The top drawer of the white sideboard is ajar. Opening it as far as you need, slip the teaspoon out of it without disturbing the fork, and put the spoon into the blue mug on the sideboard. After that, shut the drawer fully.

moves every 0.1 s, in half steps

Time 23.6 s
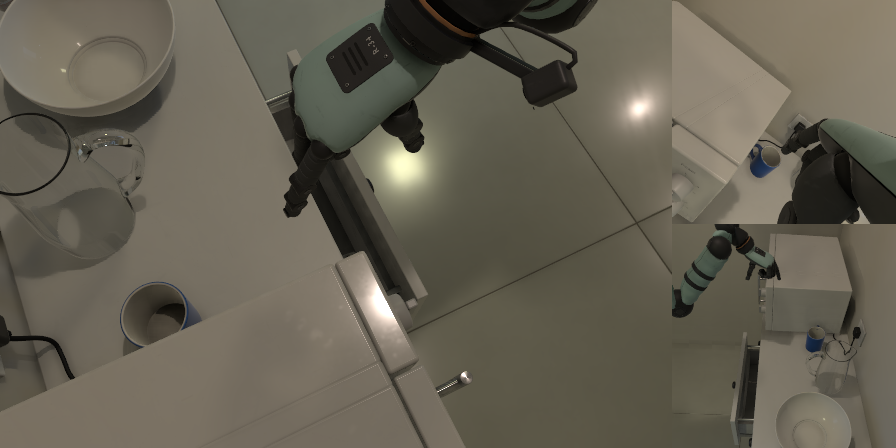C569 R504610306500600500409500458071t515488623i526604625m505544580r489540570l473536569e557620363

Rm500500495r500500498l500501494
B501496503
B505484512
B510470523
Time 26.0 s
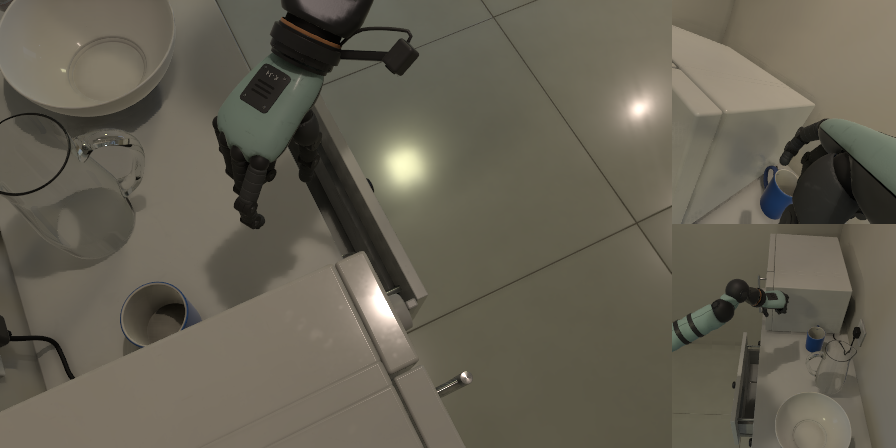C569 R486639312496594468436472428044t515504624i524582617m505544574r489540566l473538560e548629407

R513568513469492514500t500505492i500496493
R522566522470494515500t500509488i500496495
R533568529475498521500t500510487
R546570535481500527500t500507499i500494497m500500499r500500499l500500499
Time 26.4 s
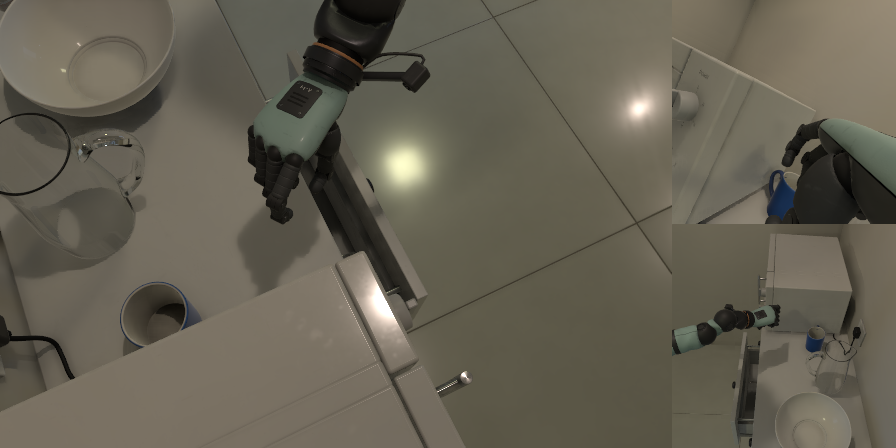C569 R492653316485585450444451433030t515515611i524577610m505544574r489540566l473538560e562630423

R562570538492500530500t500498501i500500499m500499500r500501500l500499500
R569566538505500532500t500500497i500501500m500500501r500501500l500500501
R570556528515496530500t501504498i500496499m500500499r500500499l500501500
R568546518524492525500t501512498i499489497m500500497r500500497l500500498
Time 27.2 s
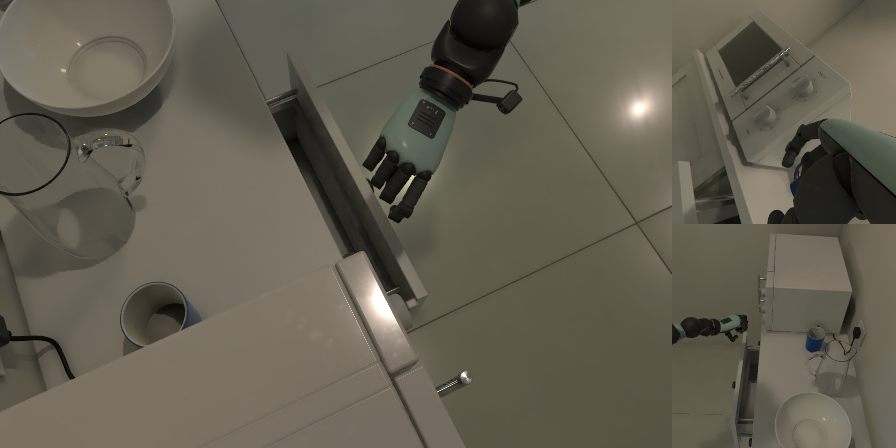C569 R520673326458586470472457414028t516516609i524576609m505543575r489540566l473538560e560626444

R556522516531488517500
R547522521531488517500
R534522526529490518500
R525522527528490521500
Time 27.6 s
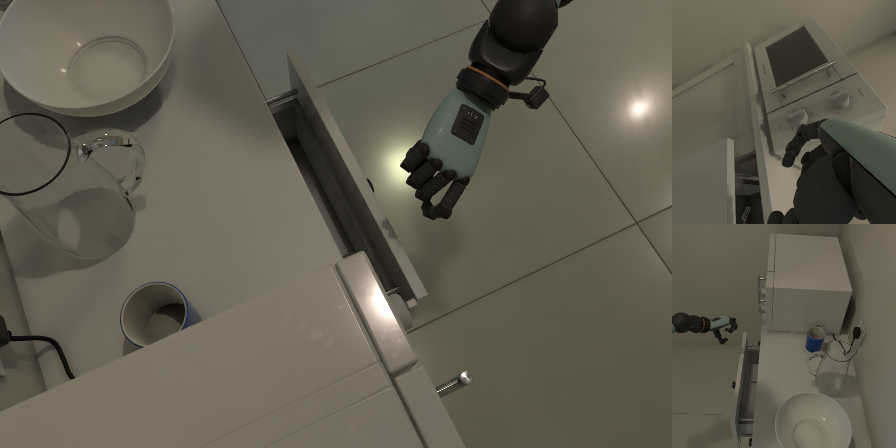C569 R529678331449584485485474405029t516516609i524576609m505543575r489540566l473538560e551627442

R519522528528490521500
R513522527528490521500
R506526526528490521500
R503528524528490521500
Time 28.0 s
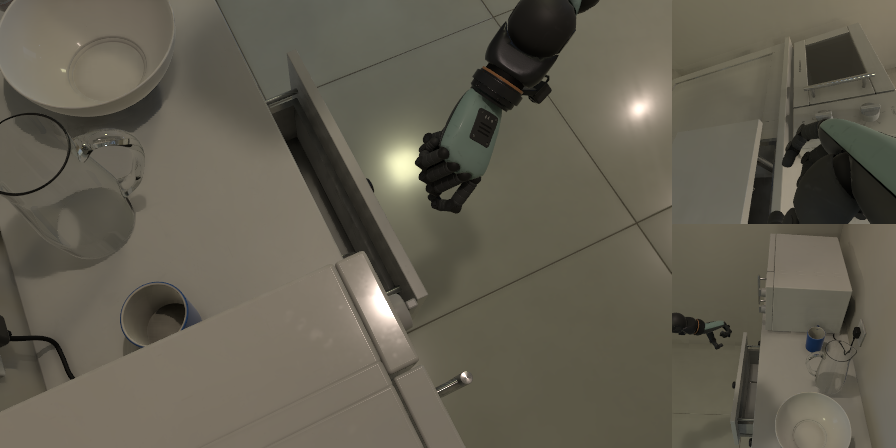C569 R531683338436577498496493400029t516516609i524576609m505543575r489540566l473538560e548627438

R501532525528490521500
R503536524529488518500
R505540525531488517500
R505544525530486515500
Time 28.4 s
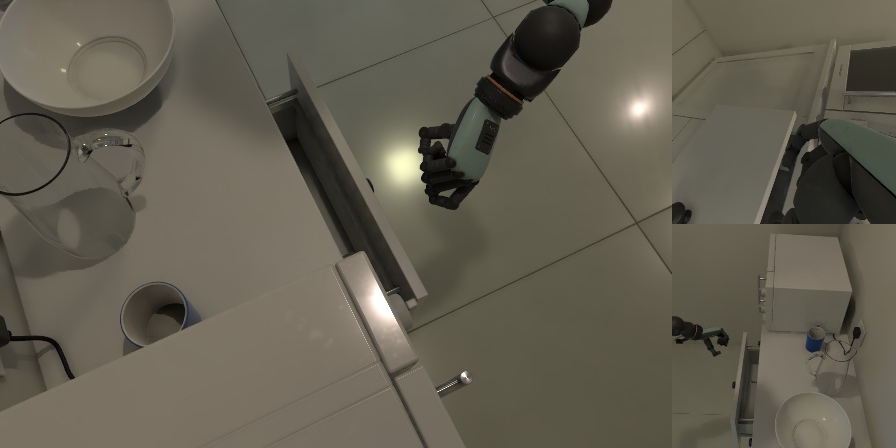C569 R532691344426567507504516401029t516516609i524576609m505543575r489540566l473538560e549628434

R507546524530486515500
R504548526530486515500
R505550520529486513500
R502552520530486512500
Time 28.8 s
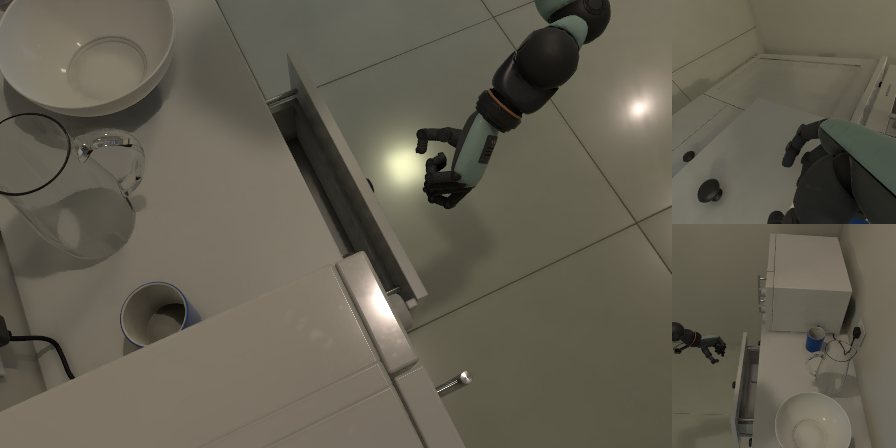C569 R532700348419557512511535407029t516516609i524576609m505543575r489540566l473538560e550629430

R499552519530486512500
R498552520530484512500
R493552520530484512500
R491552517529484513500
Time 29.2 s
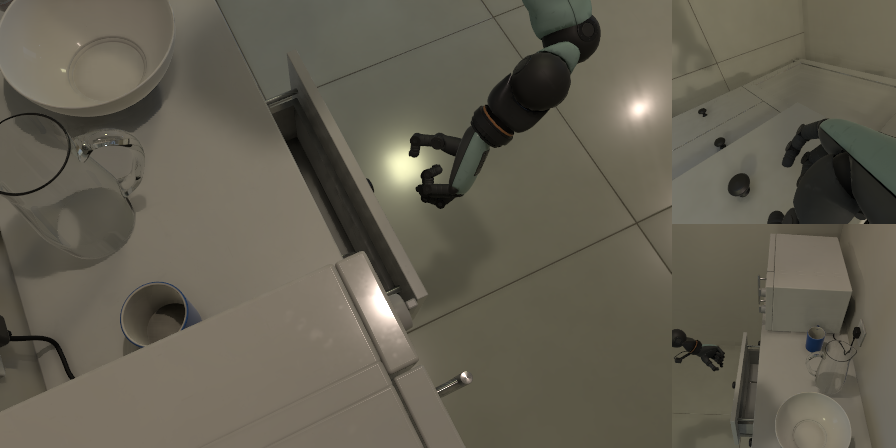C569 R531711353412545514517558420029t516516609i524576609m505543575r489540566l473538560e554630424

R490552515529484511500
R487552517529486511500
R482550517531486510500
R480548517532486507500
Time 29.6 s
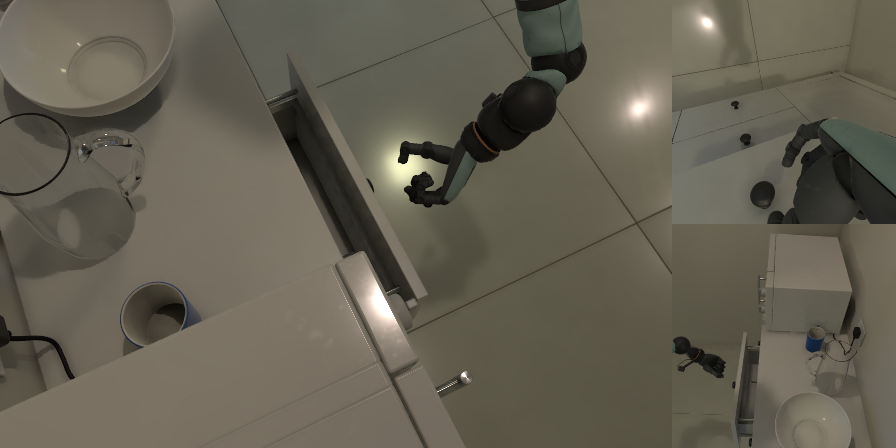C569 R527723357406533512519578440029t516516609i524576609m505543575r489540566l473538560e559630417

R472546516529486506500
R468538512525488504500
R478522506516494500500
R494508501504498500500
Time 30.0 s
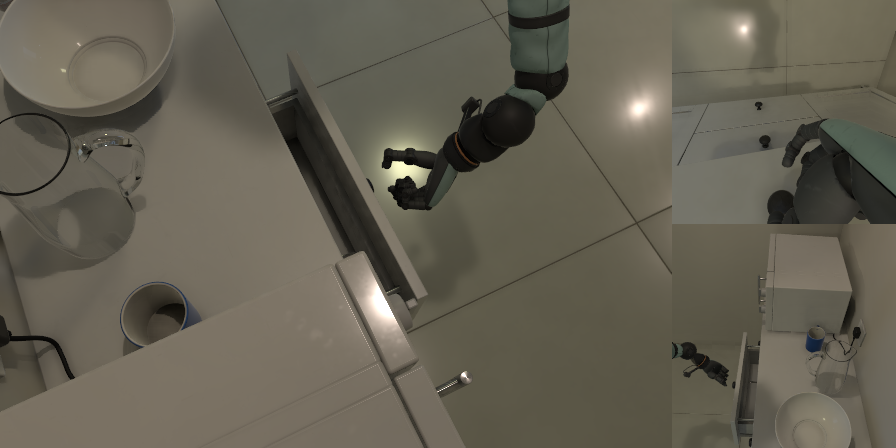C569 R522730359405529511521587454029t516516609i524576609m505543575r489540566l473538560e561629409

hold
hold
R476504486
R456508477
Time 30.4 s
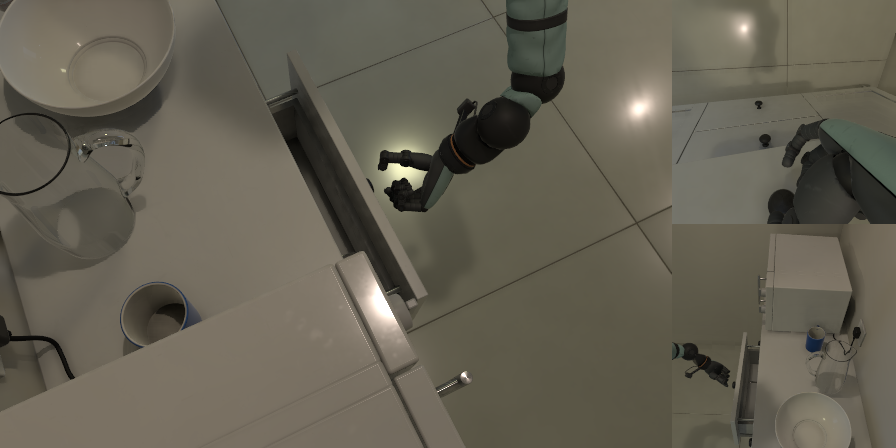C569 R519731358405529511521587455029t516516609i524576609m505543575r489540566l473538560e562629408

R455504475
R468502484
R472500488
R475500485
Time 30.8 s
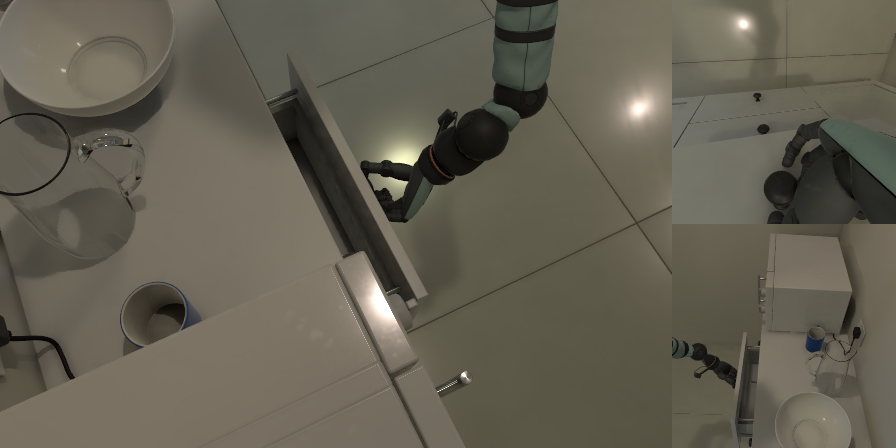C569 R511731354405529511521586454029t516516609i524576609m505543575r489540566l473538560e560629404

R482500492
hold
hold
Rt500504500i500499501
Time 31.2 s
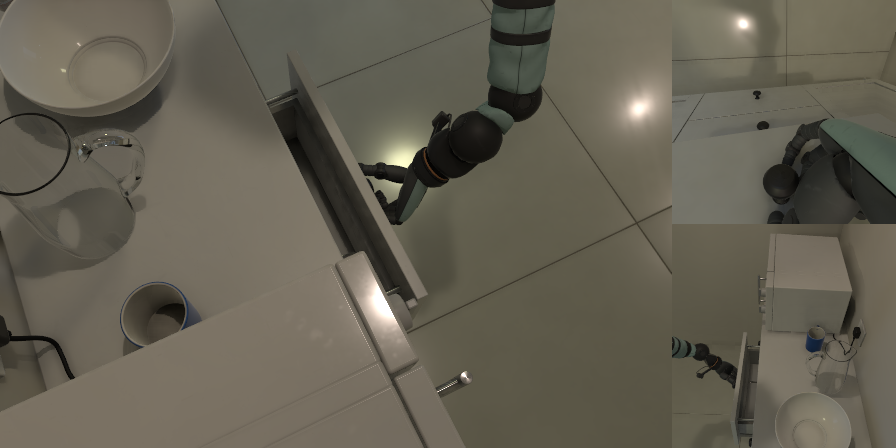C569 R510731353405529511521586454028t516516609i524576609m505543575r489540566l473538560e560629403

Rt500507500i500495501
Rt500510500i499492500
Rt500511500i499490500
Ri500494500
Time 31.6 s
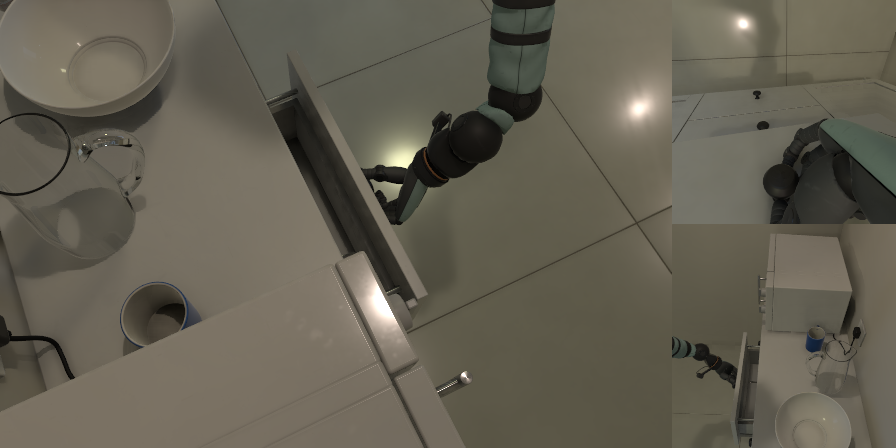C569 R510731353405529511521586454012t516528609i523566610m505543575r489540566l473538560e560629403

Ri500495500
Rt500494499i500497499m500500499
Rt500497498i499494497m500500497r500500497l500500497
Rt500501498i499493497
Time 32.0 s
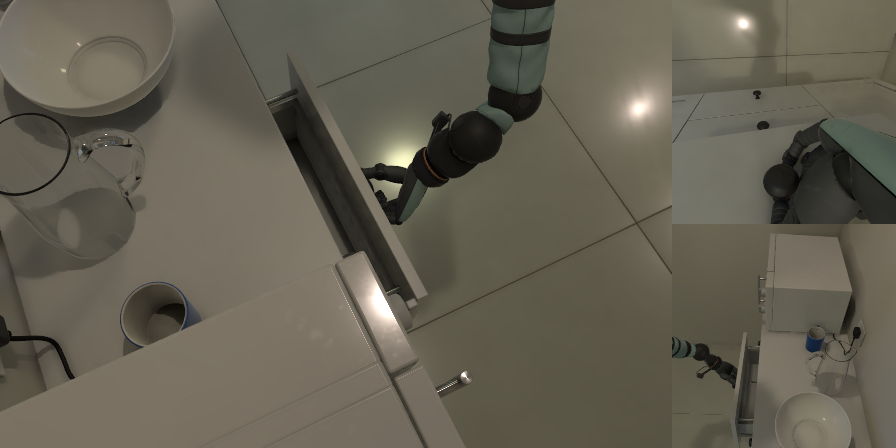C569 R510731353405529511521586454012t516526608i522563609m505544573r489540565l473538559e560629403

Rm500500497r500500497
Rt500505499i499493497m500500497r500500497l500500498
Rt501505499m500500497r500500497l500500498
Rt501505499m500500497r500500497l500500498
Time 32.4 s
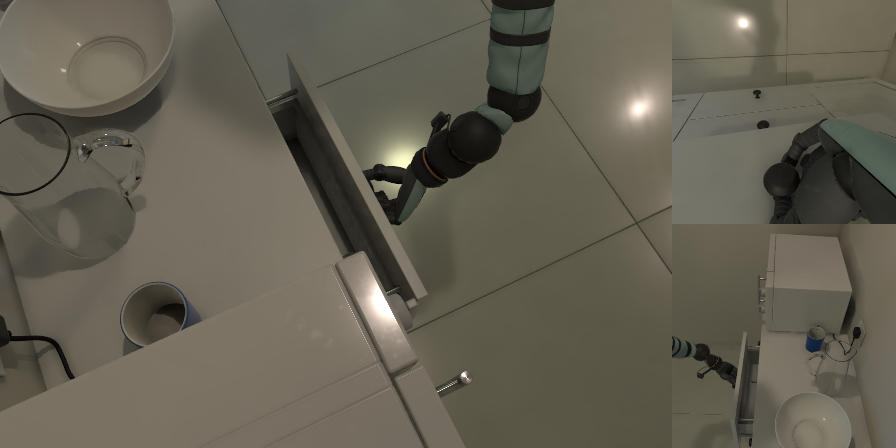C569 R510731353405529511521586454003t516532606i522558608m505544569r489540561l473538555e560629402

R505500501i500497498m500500497r500501497l500500498
R516500507t500501500i500494499m500500497l500501498
R529500513t500500501i500495500m500500497r500501498l500501498
R545500522m500501498r500501499
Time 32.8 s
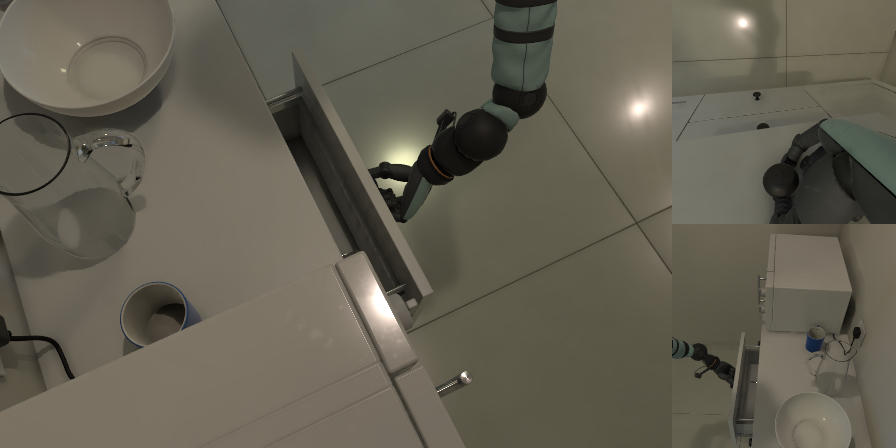C569 R513731354405528511521586454003t516533607i522557610m505544565r488541558l473539553e561629404

R556500528m500501500r500501500
R569500534502500499500i500503498m500500502r500500502l500500501
R578500538i500503499m500499504r500499503l500500502
R588500543t500499500m500499504r500499503l500500503
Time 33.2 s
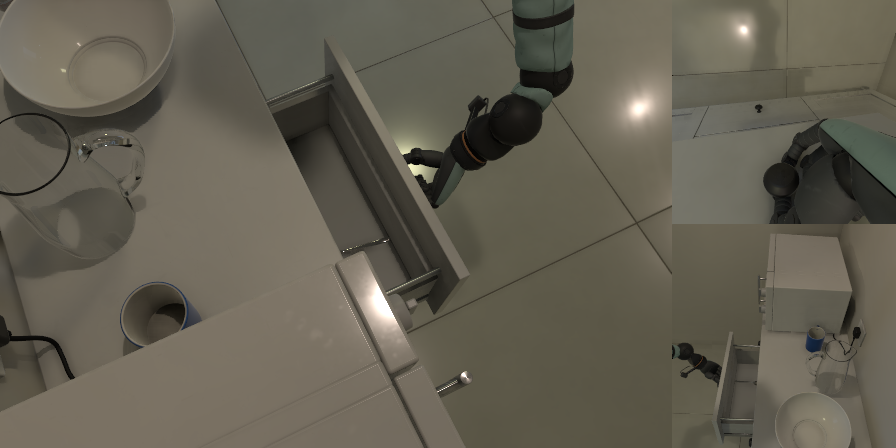C569 R527731361405529511521587454004t516533608i522560610m505543568r488541560l473539554e563629409

R595500544i500501500m500500503r500499503l500499503
R593502543m500500503r500499503
R584500541l500499502
R570500533m500500502r500500502
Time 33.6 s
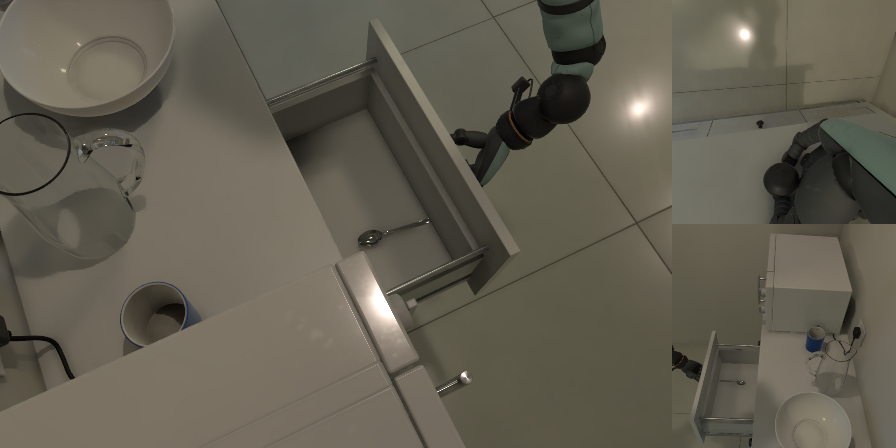C569 R546731370405529510521586455006t516532608i522561610m505543571r489540563l473538557e567629411

R560500527i500500499
R546500519m500500501l500500501
R534500515
R518500508m500500501
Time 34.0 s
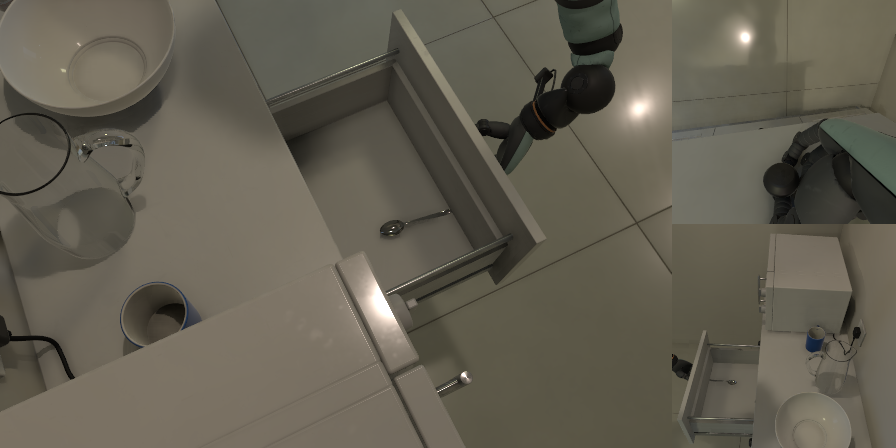C569 R554731374405529510521587455006t516531608i522561610m505543572r489540564l473537558e571629411

Rr500500501
R503500501
hold
Rt500500501
Rt500496501i500504500
Rt500490502i501510500m500500501r500500501l500500501
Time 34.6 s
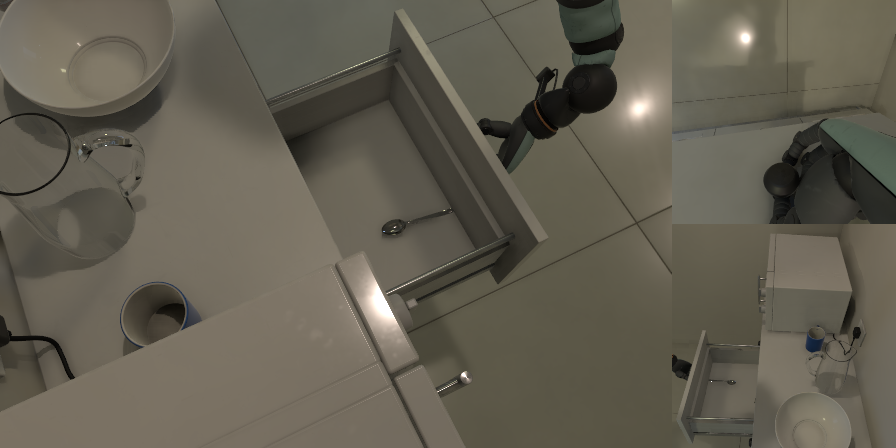C569 R555731374405529511521587455007t516531608i522562610m505543573r489540565l473537558e571629411

Rt500487500i501513500
Rt500492499i501510499m500500501
Rt500495500i501505500
Rt500498500
hold
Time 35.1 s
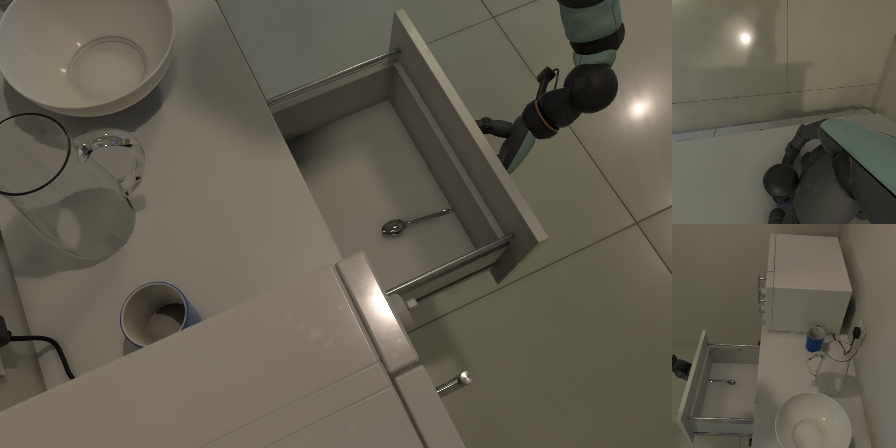C569 R555731374405529511521587455027t515518609i524576610m505543574r489540566l473538559e571629411

hold
hold
R525490499496500493500
R550478498494498485500
R551468496492498479500
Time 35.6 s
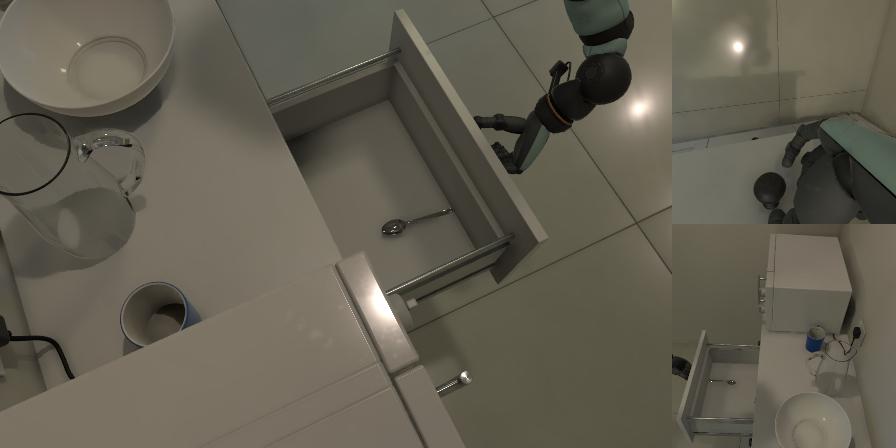C569 R562728374407536509528583452027t515518609i524576610m505543574r489540566l473538559e568629413

R537458488490500476500t500499500
R523446484491500473500t500495503i500504503
R519438484492500470500t500492508i501507508
R512432481492500470500t500490511i501509511
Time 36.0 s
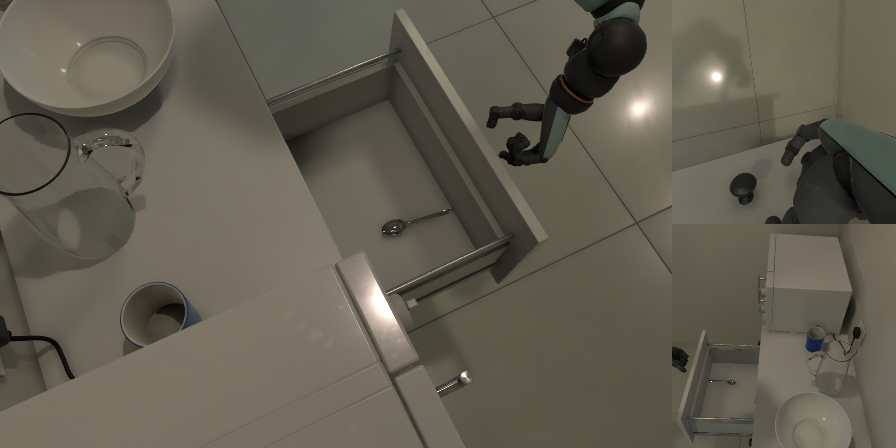C569 R568716370418557505545571447036t515511615i524582616m505543574r489540566l473538559e553630420

R509426476491500468500t500491512i501510512
R507418468488500468500t500493507
R501414462486500469500i500504503
R489416451487500473500t500499501
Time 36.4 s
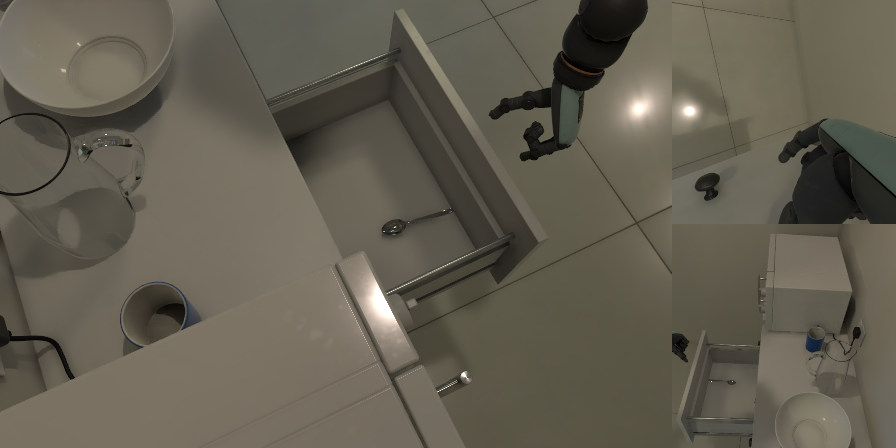C569 R570699362434575499561553441049t515503624i525591626m505543574r489540566l473538559e541628429

R477420444487500478500t500499501
R460436444488502484500t500498500
R450454450490504492500
R442476457495504496500
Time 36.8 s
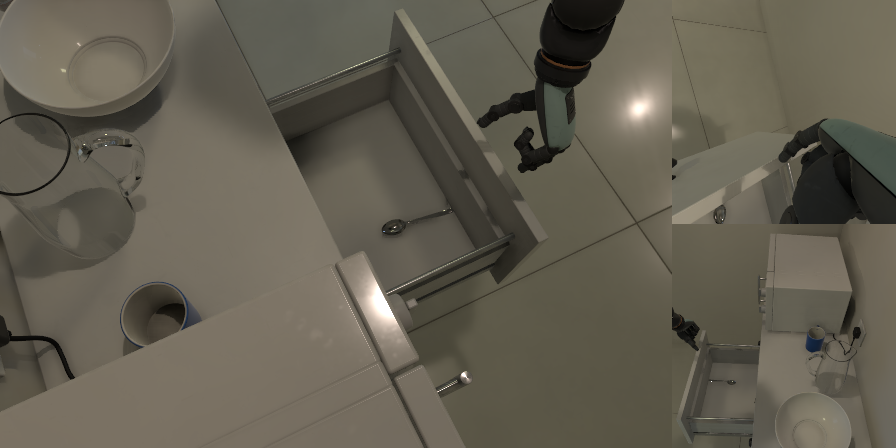C569 R561687351442581495565542436051t515501624i525591626m505543574r489540566l473538559e543626440

R437498463502506499500
R432516471507506500500
R435538476512504500500
R437558484513504499500
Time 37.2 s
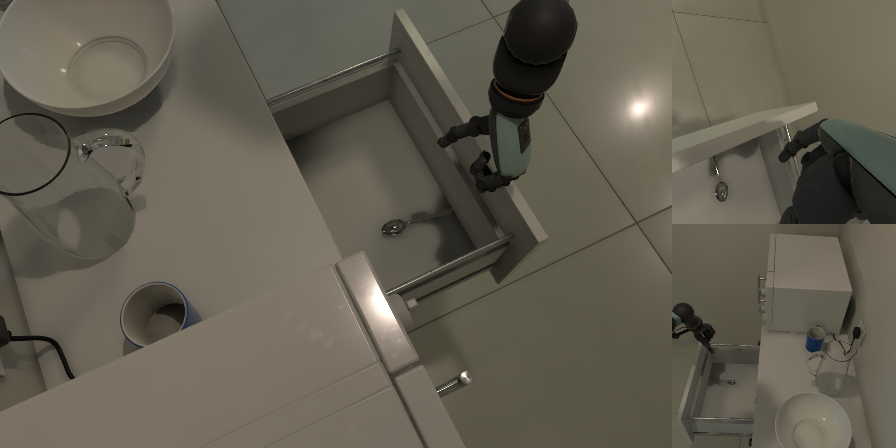C569 R546692345442582503562546437051t515501624i525591626m505543574r489540566l473538559e555627440

R444576491516504495500
R454588497518502492500
R465594504520500486500
R477596509517498481500
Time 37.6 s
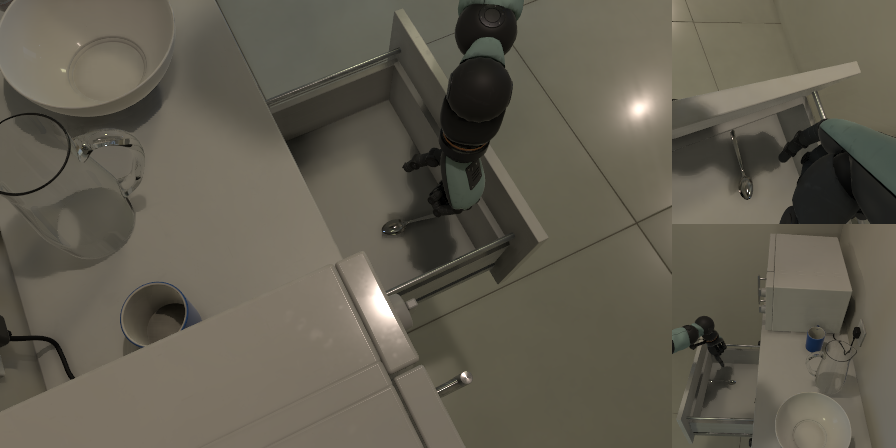C569 R538710346448584514564550442052t515501624i525591626m505543574r489540566l473538559e560629428

R491594517513498474500
R503590521511498471500
R509576520505500474500
R512560512502500480500
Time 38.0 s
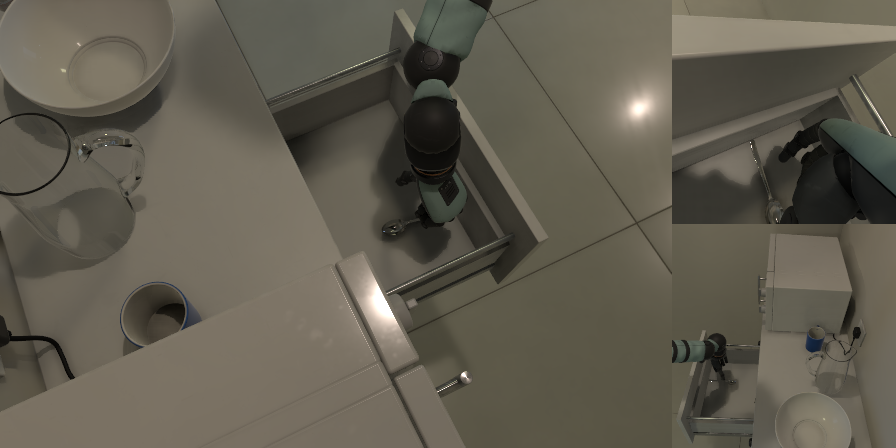C569 R538729350465591521574541447052t515501624i525592626m505543574r489540566l473538559e557630416

R510536508502500487500
hold
hold
hold
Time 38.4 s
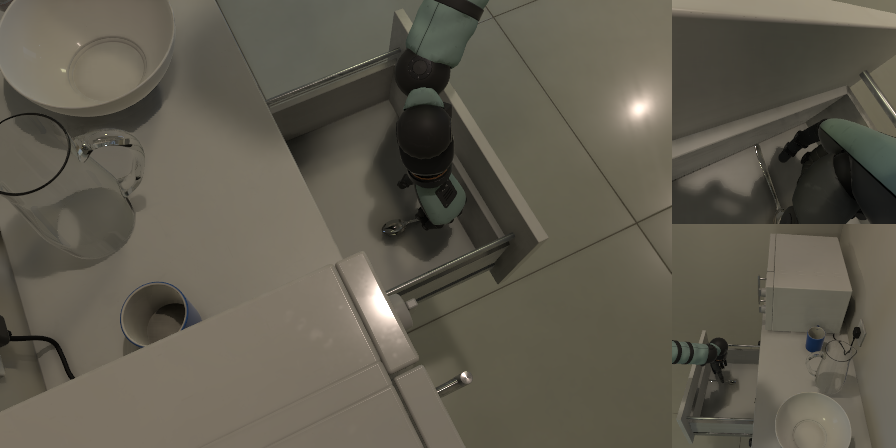C569 R539734351470593521576537447052t515501624i525591626m505543574r489540566l473538559e555630412

R501518502
R504536502
R503536501
R502526499
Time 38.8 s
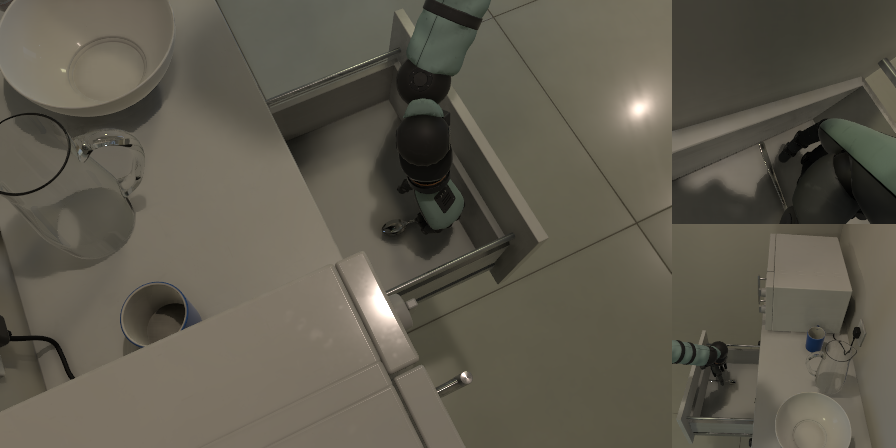C569 R540740351470593522576537447052t515501624i525591626m505543574r489540566l473538559e553629409

R500522500
R499518503
R495510512
R492504521
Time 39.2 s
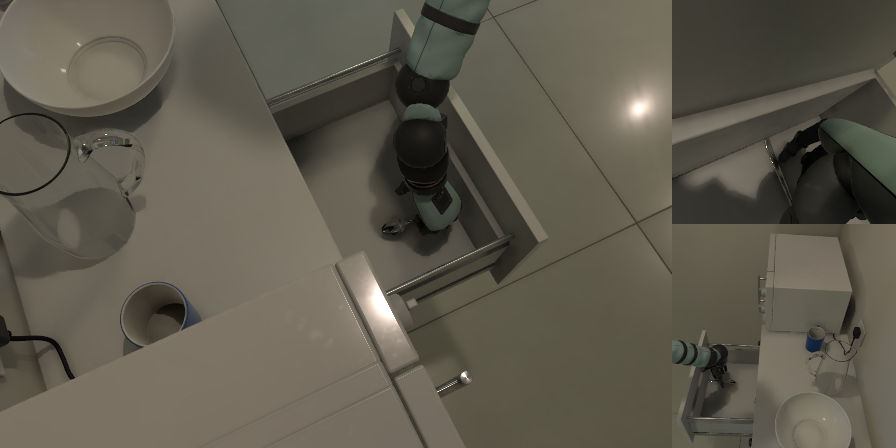C569 R539743352470593521576537447052t515501624i525591626m505543574r489540566l473538559e552629407

R488500530
R481500534
R473500537
R466500536
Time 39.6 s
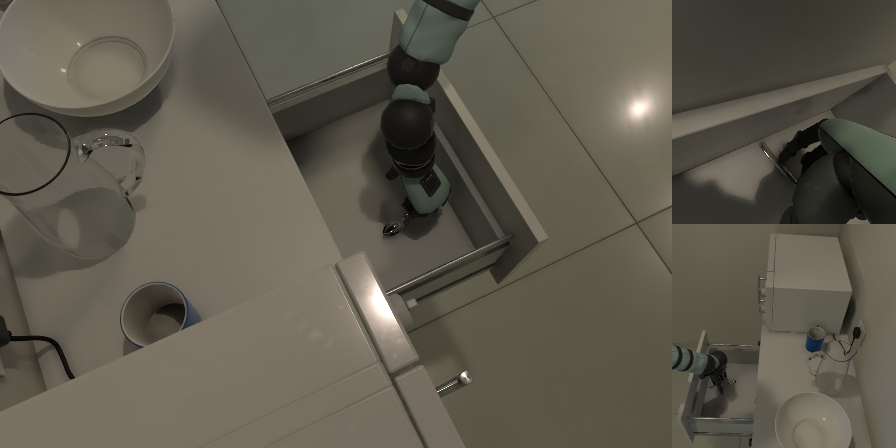C569 R534744360470593521576537447052t515501624i525592626m505543574r489540566l473538559e553630412

R458500532
R455500526
R451498519501500502500
R449498512
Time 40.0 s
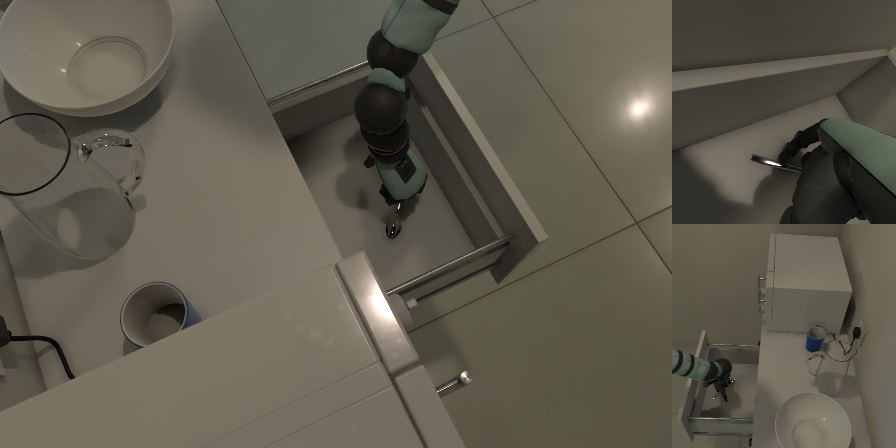C569 R526743365470593521576537447052t515501624i525592626m505543574r489540566l473538559e552630413

R447500501
R448500494
R451498487
R455498482
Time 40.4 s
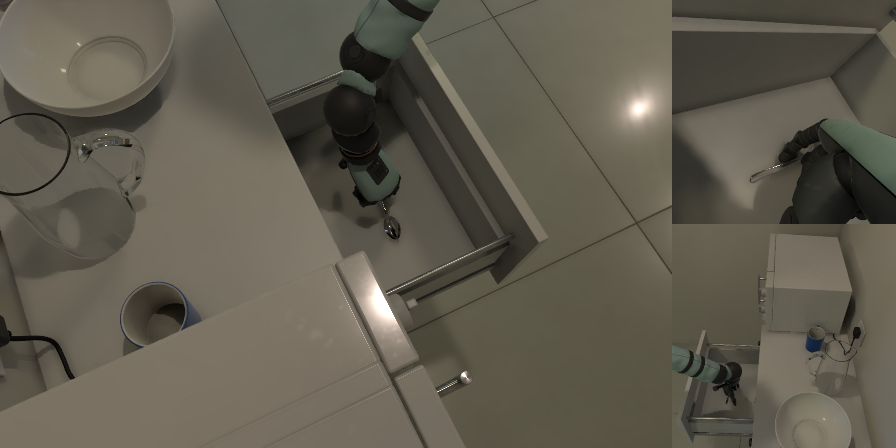C569 R513743364469593521576537447052t515501624i525592626m505543574r489540566l473538559e545628408

R462500476
R471500475
R480500477
R485500483
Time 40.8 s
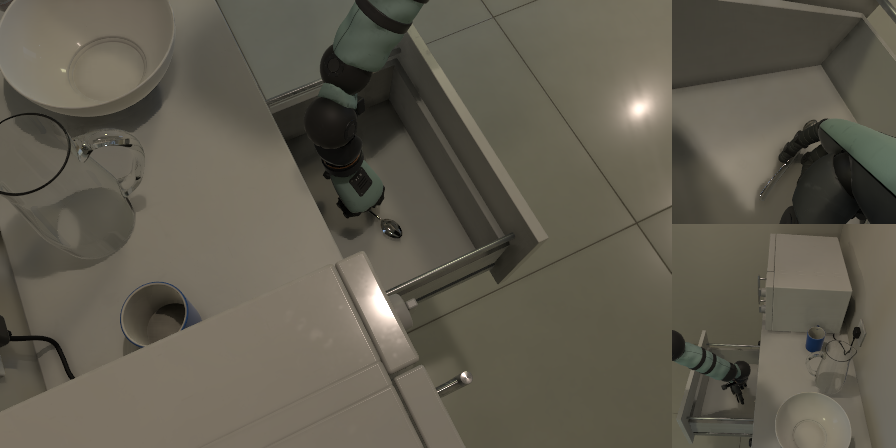C569 R507743359469593522576538447052t515501624i525592626m505543574r489540566l473538559e537626401

R494500490
R498500497
hold
hold
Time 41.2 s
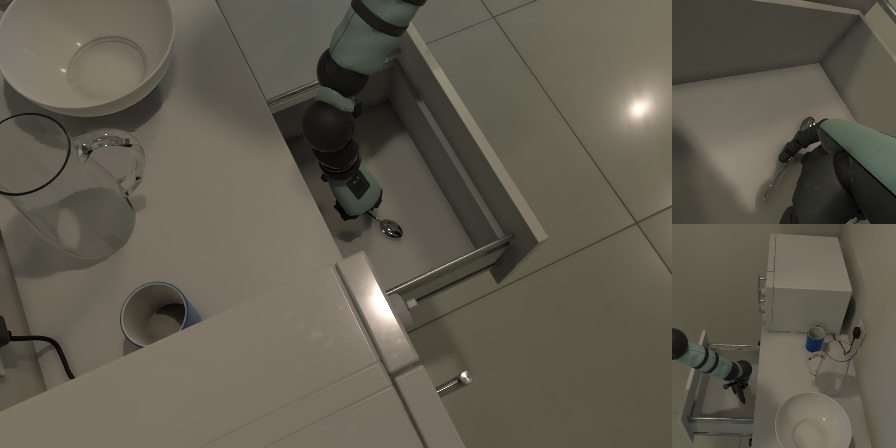C569 R506743358469593522576538447052t515501624i525592626m505543574r489540566l473538559e535625399

R505486497497514502500t500504499i500498500
R511474498495526503500t500508493i500495496
R515478503494532501500t500510489i499492492
R510488497494534501500t500510486i499491488
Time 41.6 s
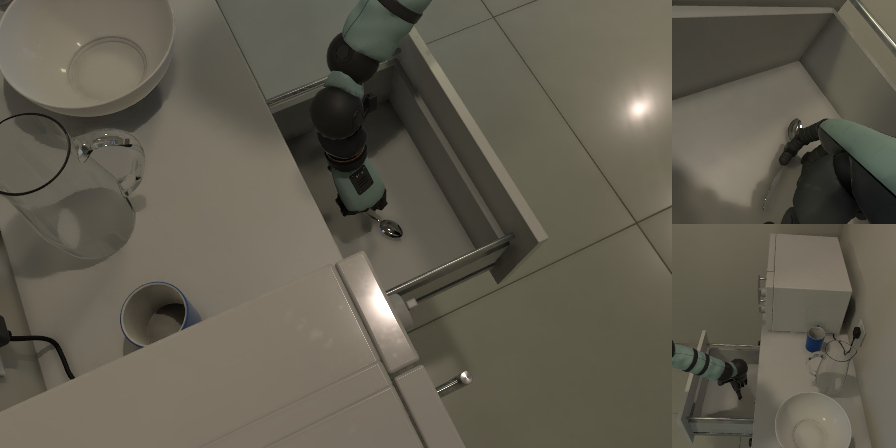C569 R508739358472593523566537434040t515510618i524585621m505543574r489540566l473538559e543628406

R506498494494536501500t500510491i499491488
R507504496494536501500t500510495i499491492
R502504496494536501500t500510499i499491497
R501504495493534500500t500510500i499490500
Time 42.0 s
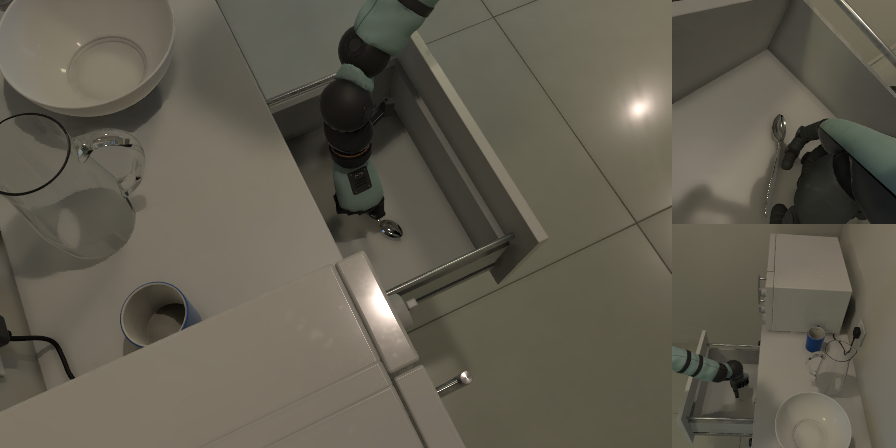C569 R510740357478594526545534417021t515522608i523573610m505543574r489540566l473538559e547629409

R499504494493534500500t500503500i499495500
R499504494494536501500t500503500i499495500
R499506494494536501500t500495499i500498499
R501506495494534501500t501500499i500494498m500500498r500500498l500500499
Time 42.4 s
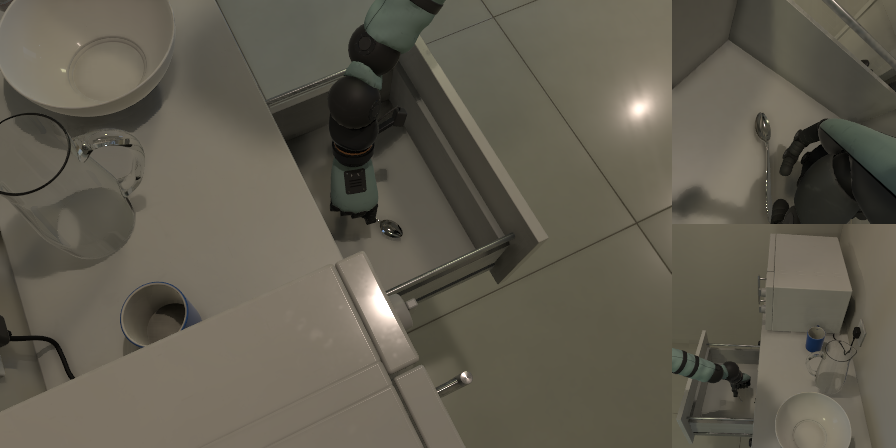C569 R510741356485595527520529407013t515526609i523565610m505543574r489540566l473538559e550629411

R500506496494534501500t500499500i500498500m500500501r500499500l500500501
R501506497493534500500t500503501m500500501
R502506499491534501500t500501500i500500501m500500501r500500501
R502506499492534502500t500505498i499495498m500500498r500501499l500500498
